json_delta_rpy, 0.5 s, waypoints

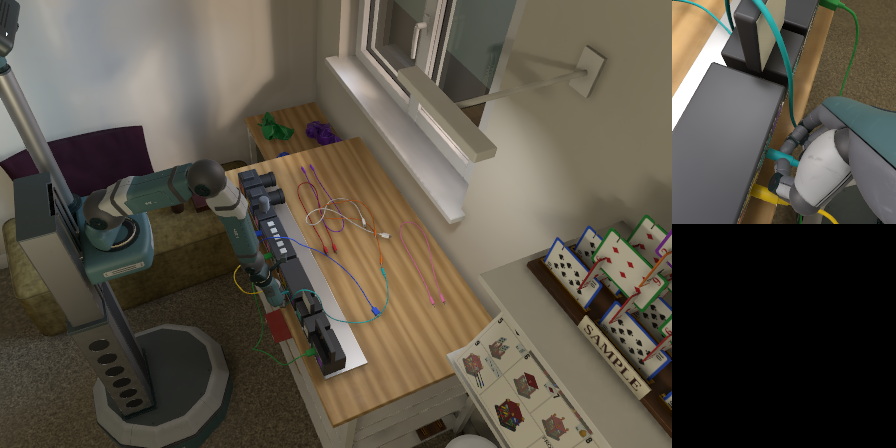R 504 -182 826, 43 46 -78, -11 -83 -55, 0, tips 16 37 106, 19 56 108, 7 45 63. Base. Camera 212 -1168 2351, 29 60 -75, 92 -40 4

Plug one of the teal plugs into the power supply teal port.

{"arm": {"position": {"x": 2.1, "y": 0.1, "z": -0.1}, "rotation": {"roll": 0.2, "pitch": 0.3, "yaw": -0.1}, "thumb": {"thumb_x": 5.3, "thumb_y": 24.5, "thumb_z": -17.8}, "index": {"index_x": 6.1, "index_y": -23.2, "index_z": -18.1}, "middle": {"middle_x": 0.0, "middle_y": 0.0, "middle_z": -0.1}}, "base": {"forward": 0.2, "left": 0.0, "turn_left": 0.0}}
